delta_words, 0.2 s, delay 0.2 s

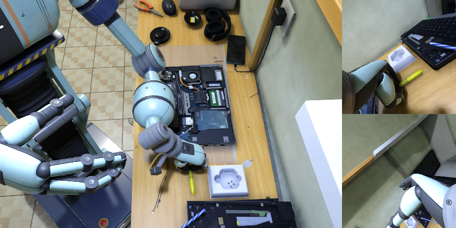R -104 319 184, 69 32 65, 67 8 -74, 96, tips 15 -12 123, 21 106 124, 4 106 125, -13 107 122. L 68 812 329, 0 100 -1, -100 0 -4, 0, tips 18 -35 107, 19 -55 108, 7 -45 63, -10 -43 56. Camera 814, 1 84 55, 100 -1 0

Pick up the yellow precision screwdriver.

R right 0 L right 1 down 6 tipaway 0 close 1t501494497i501507496m500500500r500500500
